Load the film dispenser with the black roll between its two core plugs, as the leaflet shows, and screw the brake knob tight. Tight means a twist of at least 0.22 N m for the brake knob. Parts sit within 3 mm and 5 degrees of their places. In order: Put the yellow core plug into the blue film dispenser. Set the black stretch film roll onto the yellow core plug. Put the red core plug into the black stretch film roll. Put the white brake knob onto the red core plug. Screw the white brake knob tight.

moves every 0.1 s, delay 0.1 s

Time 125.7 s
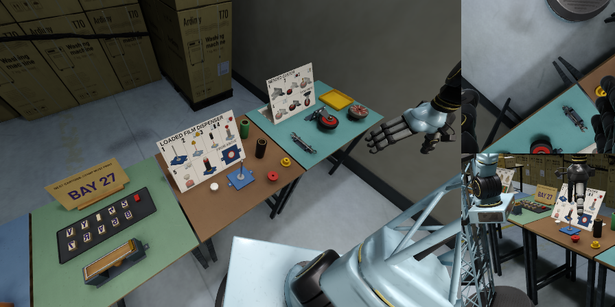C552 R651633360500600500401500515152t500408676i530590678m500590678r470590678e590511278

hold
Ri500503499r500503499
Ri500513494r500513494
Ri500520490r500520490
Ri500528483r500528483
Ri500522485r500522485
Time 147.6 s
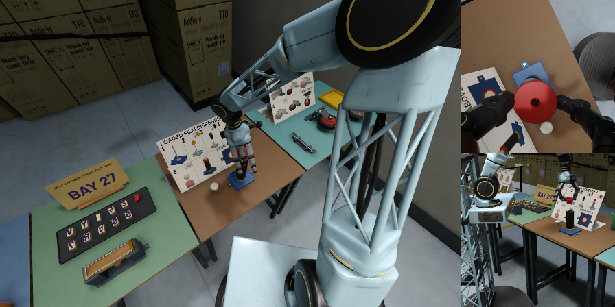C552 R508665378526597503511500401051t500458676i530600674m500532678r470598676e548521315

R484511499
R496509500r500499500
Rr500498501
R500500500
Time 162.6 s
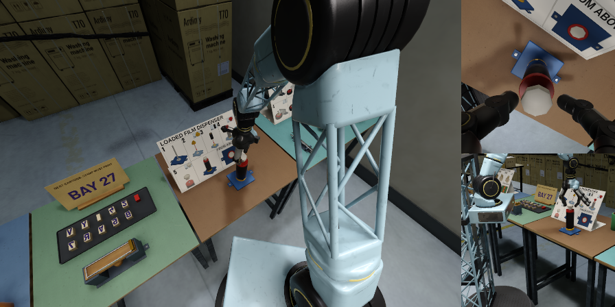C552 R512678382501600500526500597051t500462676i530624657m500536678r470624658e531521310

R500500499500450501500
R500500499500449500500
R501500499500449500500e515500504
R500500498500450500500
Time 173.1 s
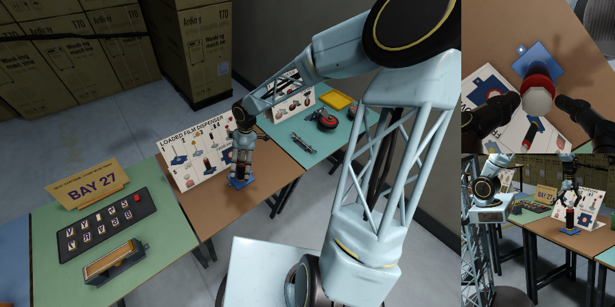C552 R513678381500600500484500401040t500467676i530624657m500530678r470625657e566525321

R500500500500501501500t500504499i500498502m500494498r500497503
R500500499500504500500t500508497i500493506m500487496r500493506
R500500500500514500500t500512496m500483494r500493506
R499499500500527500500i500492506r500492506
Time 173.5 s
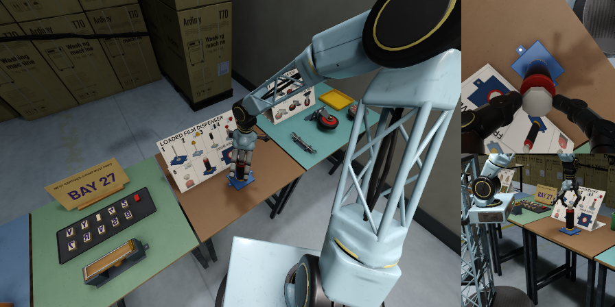C552 R513678381500600500475500403037t500468676i530619662m500528678r470620661e565525320

R499499500500540500500t500513497i500492506m500483495r500492506
R499499500500548500500i500492506r500492506
R499499500500551500500t500512497i500492505r500492505
R499499500500551500500i500492505r500492505
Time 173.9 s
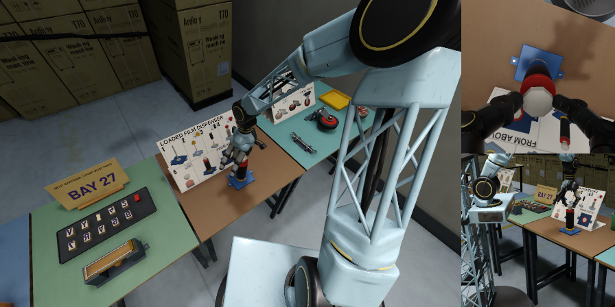C552 R513678381500600500422500437036t500469676i530610668m500528678r470611668e557523318

R499500501500551500500i500492505r500492505
R499500501500551500500i500492505r500492505
R499499501500551500500i500492504r500493504
R500500502500551500500
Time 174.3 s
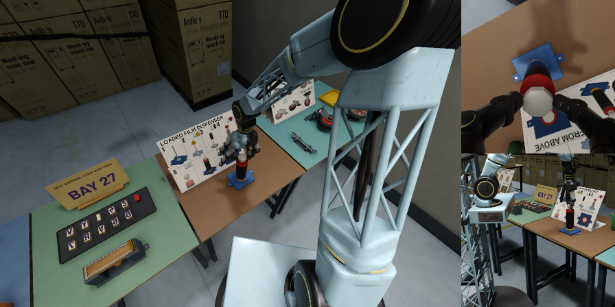C552 R512678381500600500400500506036t500469676i530600674m500528678r470601674e549521315

R500500502500551500500
R500499502500551499500i500497501r500498501e477498494
R501500502500552499500
R501500502500552500500
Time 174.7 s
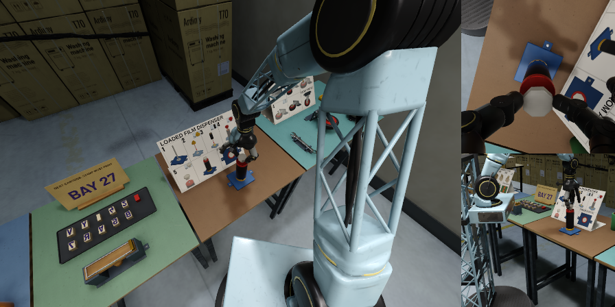C552 R512678381500600500431500572036t500469676i530596676m500528678r470598675e540521313

R502499502500551500500
R502500502500551500500
R502500502500551499500
R503500502500551499500
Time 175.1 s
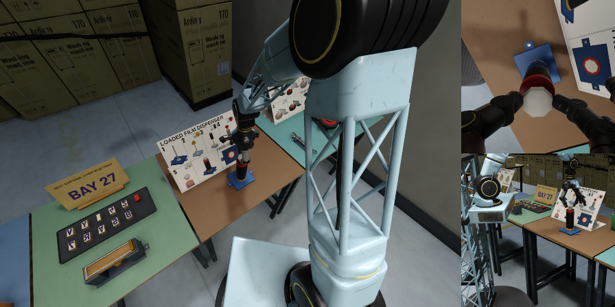C552 R512678382500600500498500600036t500469676i530595676m500528678r470598675e533521311

R503500501500551500500
R504500501500551500500
R504500500500551500500
R503500500500552499500
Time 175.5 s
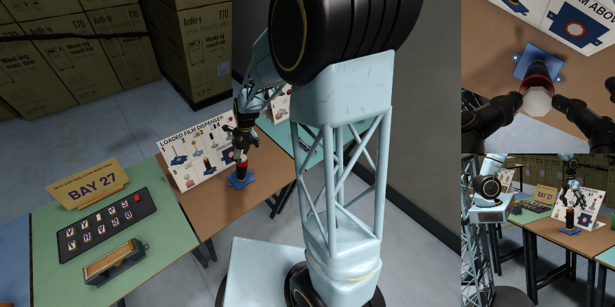C552 R512678383499600500566501575036t500468676i530595676m500527678r470598675e526521309

R503500499500552499500
R503500499500551500500
R503500499500551500500
R502500499500551500500e476505493
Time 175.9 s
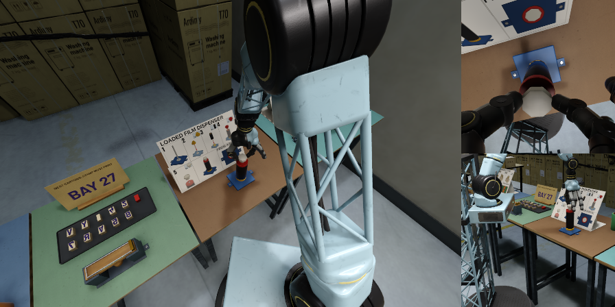C552 R513678383499600500599501510036t500468676i530595676m500527678r470598675e518522306

R502500498500551499500
R501500498500551499500
R501500498500550500500
R501500499500547500500
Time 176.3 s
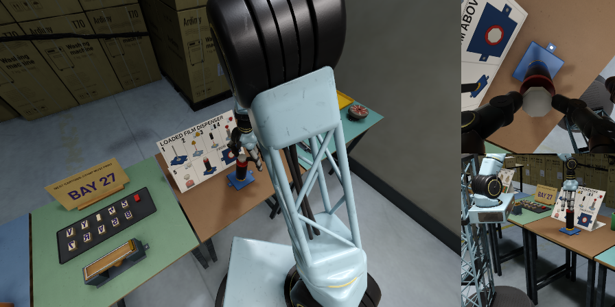C552 R513678382500600500580500441036t500468676i530595676m500527678r470598675e508525303

R500500499500534500500
R500499499500516500500
hold
hold
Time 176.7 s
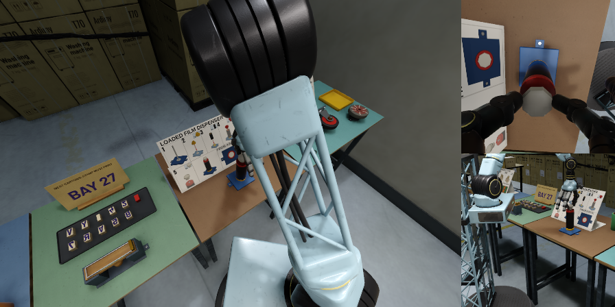C552 R513678382500600500558500419036t500468676i530595676m500528678r470598675e504526302

Rt500509498m500488497r500499500
R500500500500498500500t500503499m500497499
R500500500500497500500t500499500m500501500r500501500
R500500500500494500500r500501500
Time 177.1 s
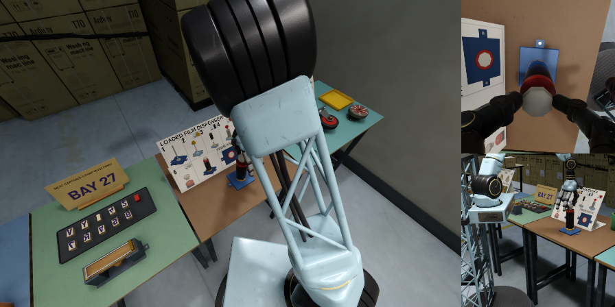C552 R513678382500600500560500420038t500467676i530595676m500529678r470597675e504526302

R500500500500483500500t500499500
R500500500500470500500t500499500m500501500
R500500500500459500500t500496500m500503500
R500499501500453500500t500493500i500511494m500507500r500510494
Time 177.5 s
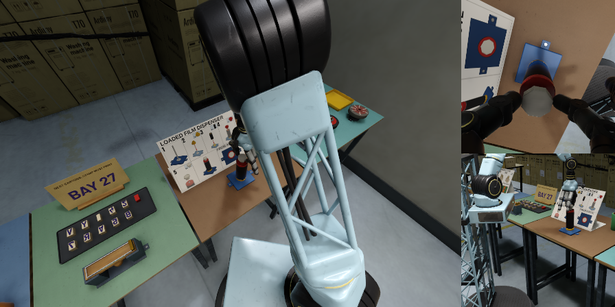C552 R513678382500600500586500449042t500465676i530595676m500531678r470598675e509525304

R500499501500450500500i500517491r500515491
R500500500500449500500t500497500i500517490m500504500r500516490
R500500500500449500500t500501500i500516489r500514490
R499499500500450500500t500501500i500513490r500512491
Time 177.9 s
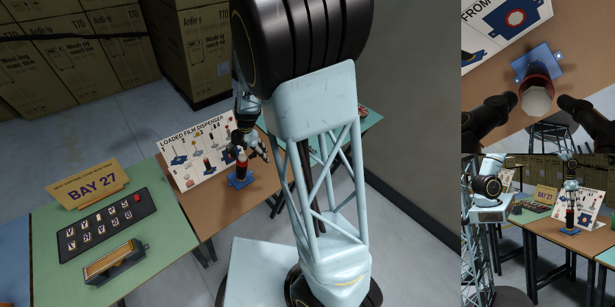C552 R513678382500600500598500519052t500460676i530613666m500536678r470615665e518522306

R499499500499450500500i500510492r500509492
R499500500499450500500i500506495r500506495
R500500500500450500500
R500500499500450501500
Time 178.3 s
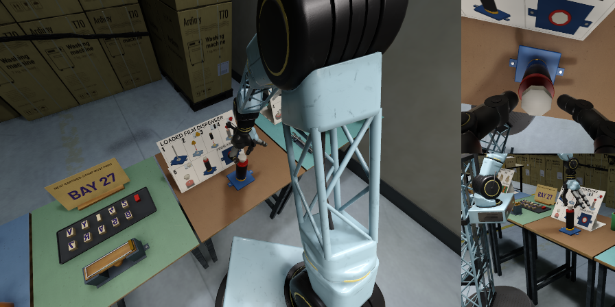C552 R512678383501600500560500580052t500461676i530623658m500536678r470625657e526521309

R500500499500449501500i500501499
R500500499500449500500
R499500499500450500500
R499499499499450500500
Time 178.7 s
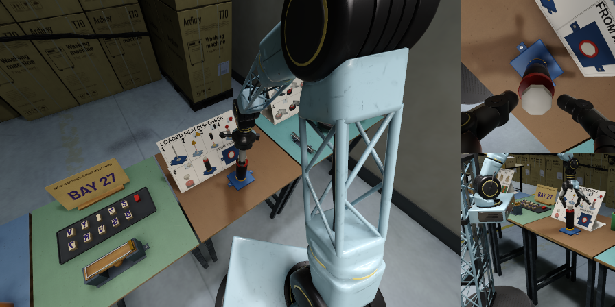C552 R512678382500600500491500600052t500461676i530624657m500536678r470625657e534521311

R500500499499450500500
R501500499500450500500
R501500499500450500500e515500504
R501499499500450500500
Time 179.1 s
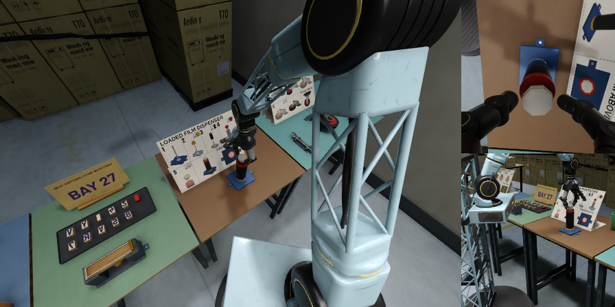C552 R512678382500600500427500568052t500461676i530624657m500536678r470625657e541521313

R500500499500450500500
R501500499500450500500
R501500500500450500500
R501500500499449500500
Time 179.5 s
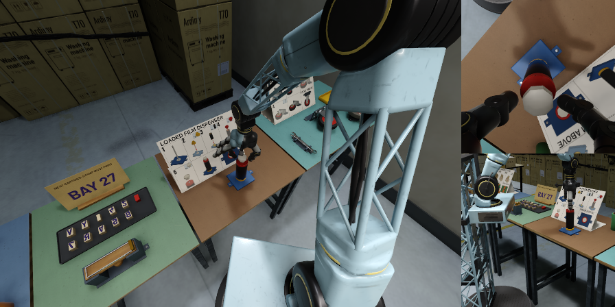C552 R512678381500600500400500502052t500461676i530624657m500536678r470625657e548521315

R501500500499449500500
R501500500500450500500
R501500500500450501500
R501500499500450500500
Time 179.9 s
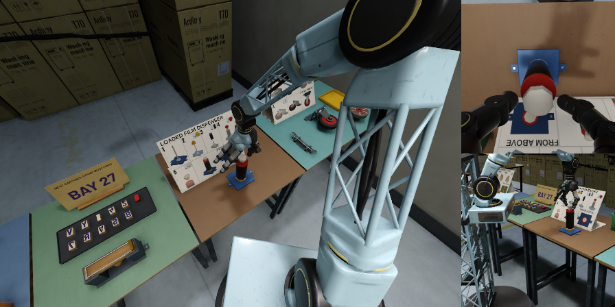C552 R513678381500600500425500434052t500461676i530624657m500536678r470625657e557523318

R502500500500450500500
R501500500500451500500
R500500501500464500500
R500500501500483500500
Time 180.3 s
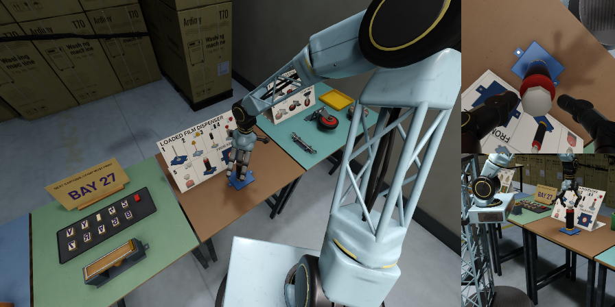C552 R513678381500600500481500402052t500461676i530624657m500536678r470625657e565525321

hold
hold
Rt500501500m500499500
R501500500500496500500t500504500m500496500
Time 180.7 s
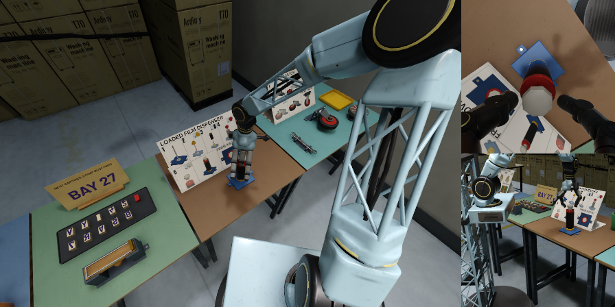C552 R513678381500600500485500401052t500461676i530624657m500536678r470625657e566526321

R501500500500492500500t500508500m500492500
Rt500511500m500490500
R500500500t500502499m500498499
Rt500505499i500498503m500493498r500499501
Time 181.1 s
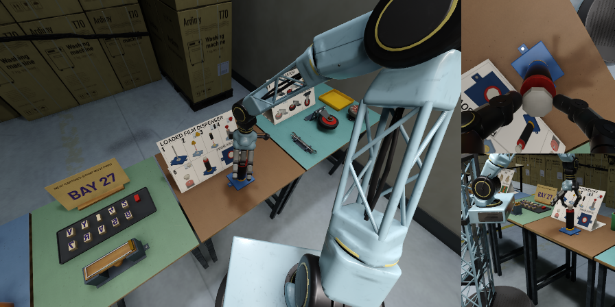C552 R513678382500600500492500400039t500468676i530624657m500530678r470625657e567526322

R500500499500503500500t500509497i500495505m500486495r500495505
R500500500500514500500t500512497i500493506m500482495r500491508
R500500500500526500500i500492506m500484495r500491507
R499500499500538500500t500512497i500492506m500483495r500492506
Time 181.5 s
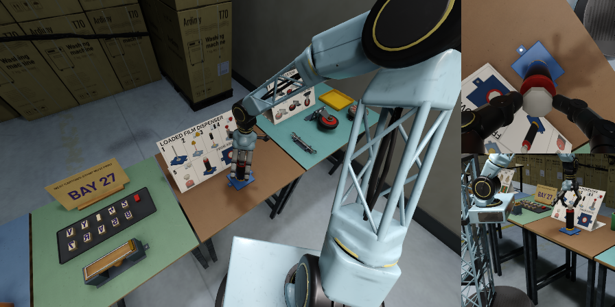C552 R513678381500600500473500404036t500468676i530617663m500528677r470617664e564525321

R499500499500547500500i500492506r500492506
R499500500500551500500i500492505r500492505
R499500500500551500500i500492505r500492505
R499500501500550500500i500492505
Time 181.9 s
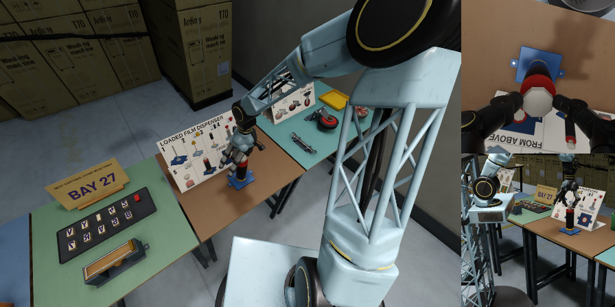C552 R513678381500600500417500444036t500469676i530608669m500529677r470607671e556523318

R499500501500550500500i500492505r500494503e477496492
R499500501500551500500i500492505r500494503
R499500502501551500500
R500500502500551500500r500494503
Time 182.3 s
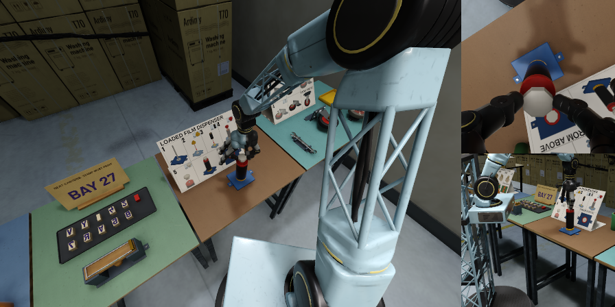C552 R512678381500600500401500514036t500469676i530599675m500529678r470601674e547521315

R500500502500551500500
R501500503500551500500
R501500502500550499500i500500499r500497501
R502500502500550499500
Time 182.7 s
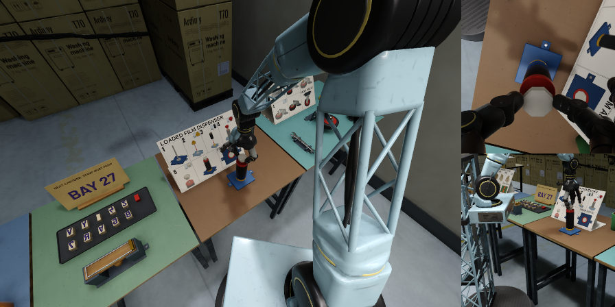C552 R512678382500600499436500577036t500469676i530598676m500529678r470596676e540521313

R502500502500551500500
R503500502501551500500i500497501
R503500502500551500500
R503500502500551499500
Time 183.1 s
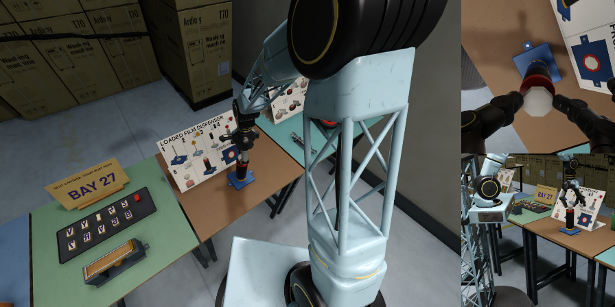C552 R512678382499600500504500600036t500469676i530596676m500528678r470595676e533521311

R504500501500551499500
R504500500500550500500
R504500500500550500500
R504500500500551500500
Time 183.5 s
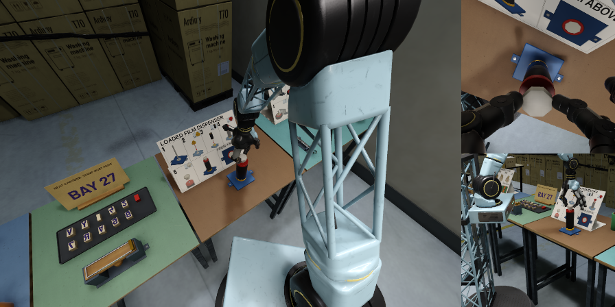C552 R512678383499600500570501572036t500468676i530595676m500528678r470595676e525521308

R503500499500551499500
R503500499500551499500
R503500498500551499500
R502500498500551500500
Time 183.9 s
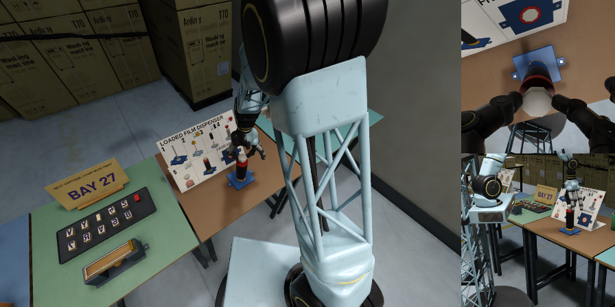C552 R513678383500600500600500506036t500468676i530595676m500527678r470595676e517523306

R502500498500550500500e475506494
R502500498500550500500
R501500498500548499500
R501500498499545500500
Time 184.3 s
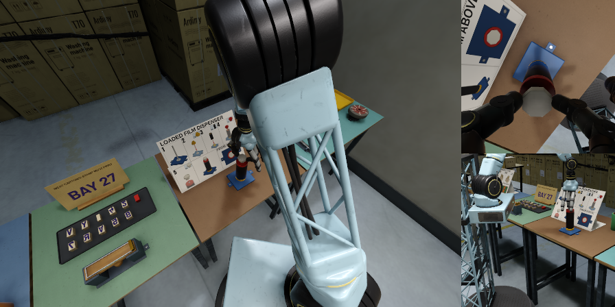C552 R513679382500600500579500438036t500468676i530595676m500527678r470595676e507525303

R500500499500531500500
hold
R500500500500502499500
R500500500
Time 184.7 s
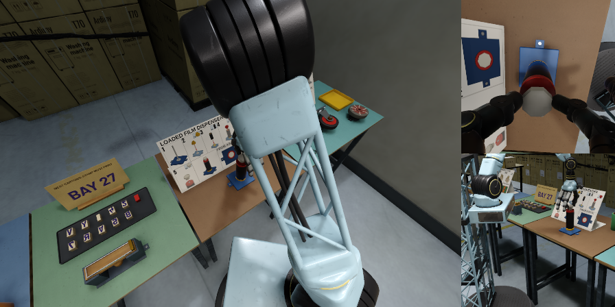C552 R513679382500600500559500419036t500468676i530595676m500528678r470595676e503527302

hold
Rt500511497m500486496
Rt500505499m500493499
Rt500499500m500500501
R500500499500498500500m500501500
R500500499500496500500t500499500
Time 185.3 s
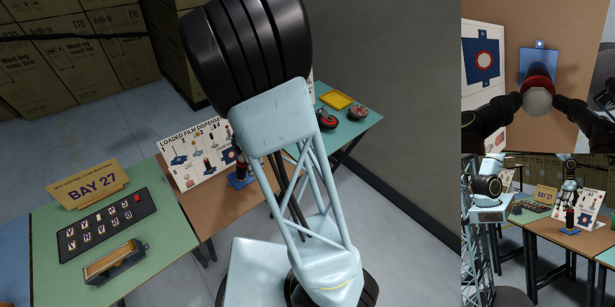C552 R513678382500600500559500419038t500467676i530595676m500529678r470595676e503527302

R500500500500488500500t500499500m500501499
R500500500500476500500t500498500m500502500
R500500501500463501500t500494500i500505497m500506500r500506497
R501500501500454500500i500516492r500516491
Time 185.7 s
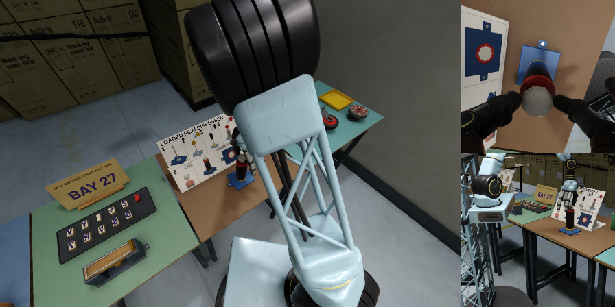C552 R513679382501600500577500436042t500465676i530595676m500531678r470595676e508525304

R501499501500450500500i500517491r500520488
R499500500499449500500t500499500i500520488m500502500r500519488
R499500500499449500500i500515489r500515489
R499500500500448500500i500511491
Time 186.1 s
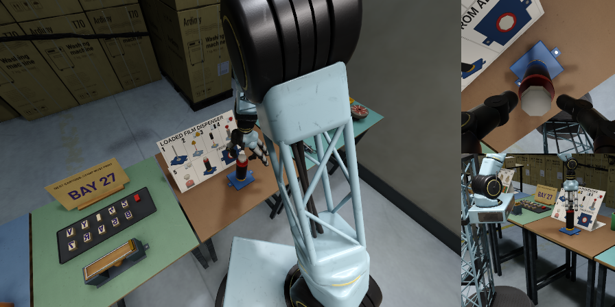C552 R513679382501600500600499503051t500461676i530615665m500536678r470616664e517523307

R500499500500448501500t500501500i500506495r500506495
R500499500500449501500i500503497
R500500500500449500500i500502498r500502498
R499500499500449500500r500501499
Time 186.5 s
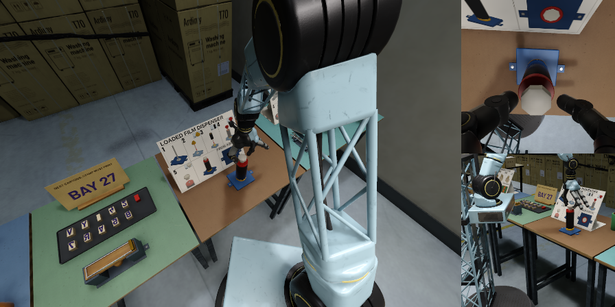C552 R513679382500600500571500571051t500461676i530624658m500536678r470624658e525521309

R499500499499449500500i500504496
R500500500499449500500
R500500499500449500500
R500499499500449501500
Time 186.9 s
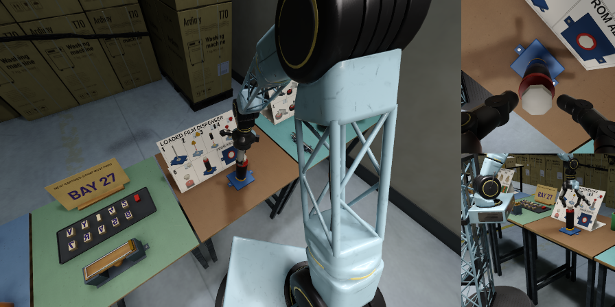C552 R512679382501600500504500600051t500461676i530622660m500536678r470624657e533521311

R500499499500449501500i500504496
R501500499500449500500
R500500499500449500500i500503497
R500500499499449500500
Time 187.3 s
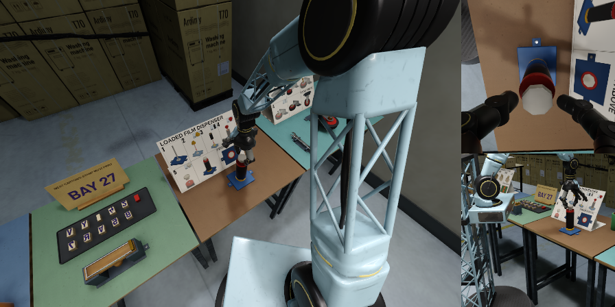C552 R512679382500600500435500576051t500461676i530622659m500536678r470624657e541521313

R501500500499449500500i500503497e516502505
R501500499500449500500
R501500498500449500500
R502500499500449500500
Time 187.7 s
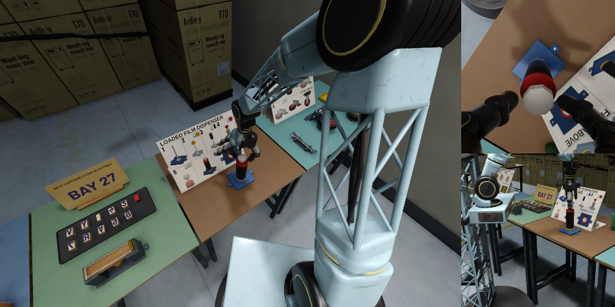C552 R512678381500600500401500512051t500461676i530621660m500536678r470624657e548521315

R501500501500451500500i500503497
R500500500500454500500
R500500500500468500500
R501500500500486500500i500503497
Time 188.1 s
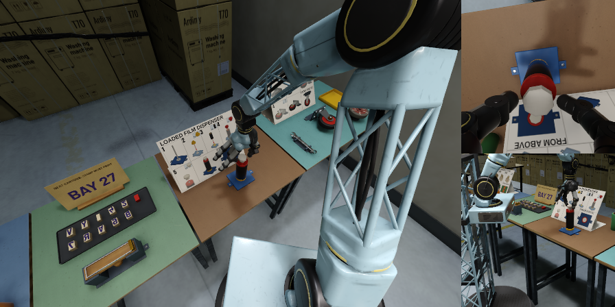C552 R513678381500600500416500446051t500461676i530620661m500536678r470624657e555523318

hold
hold
Rt500503500i500505495m500498500
Rt500507500i500506495m500494500
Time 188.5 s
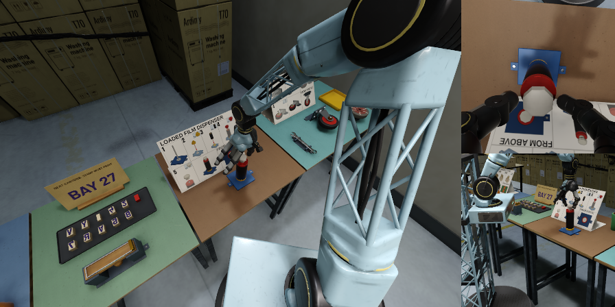C552 R513678381500600500419500441051t500462676i530619662m500536678r470624657e556523318

R500500499500501500500t500510500m500491500
Rt500507500m500493500
R500500500500501500500t500506498i500502498m500492498r500498502
Rt500513496i500497502m500481494r500496504
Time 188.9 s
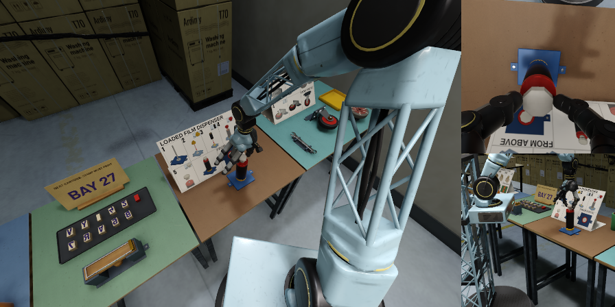C552 R513678381500600500419500442039t500468677i530624658m500530678r470624657e555523317

R500500500500501500500t500520493i500493506m500470488r500493506
R500500500500504501500t500521493i500492507m500469488r500492506
R500500500500514501500t500522492i500493505m500468487r500492506
R500499500500527500500i500494504r500492506
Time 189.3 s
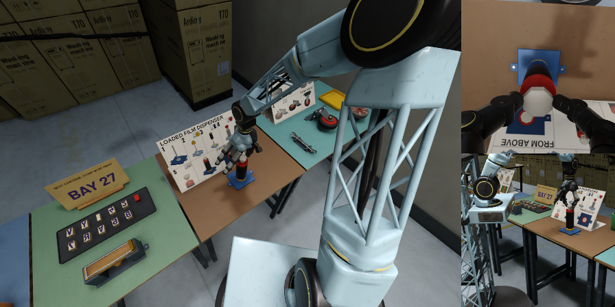C552 R513678381500600500416500446035t500469676i530615666m500528678r470617663e555522317

R499499500500539500500t500521493i500495504r500492505
R499500500500546500500i500493504r500492505
R499499500500549500500r500492505
R499499500500550500500r500492505
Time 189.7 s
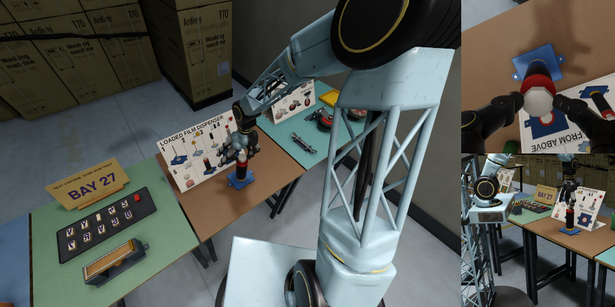C552 R512679381500600500400500500035t500470675i530606671m500529678r470607669e548521315

R500500501500550500500i500495503r500492505
R500499501500550500500i500494503r500492504
R500499501500550500500
R500500501500551500500
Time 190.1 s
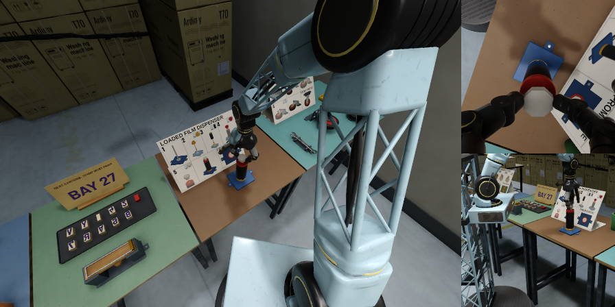C552 R512678381500600500426500567035t500470675i530600674m500529678r470598675e540521313

R501499501500552500500i500497501r500497501
R501499502500553500500
R501500501500552499500i500497501
R502500501500552499500
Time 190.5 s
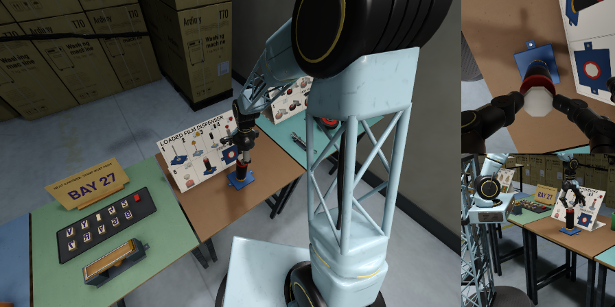C552 R512679382500600500492500600035t500470676i530596676m500528678r470594676e533521311

R502500501500552500500
R503499501500552500500
R503500500500552500500
R503500500500553500500e477502493
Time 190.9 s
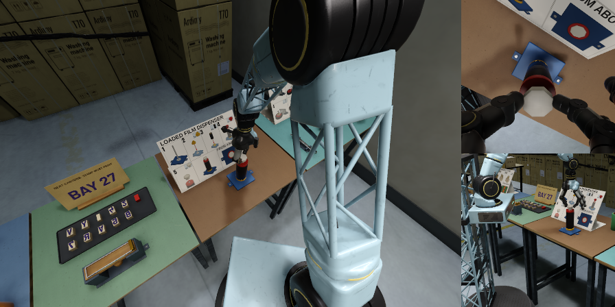C552 R512679382500600500562500579035t500469676i530595676m500528678r470594676e525521309

R503499500500553500500
R503500499500552499500
R503500499500552499500
R502500499500549500500
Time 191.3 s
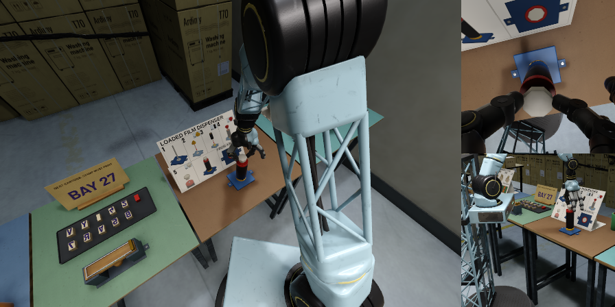C552 R512679383500600500599500514035t500469676i530595676m500528678r470594676e516523306

R502500499500546500500
R502499499500538500500
R502499499500530499500
R502500499500523499500
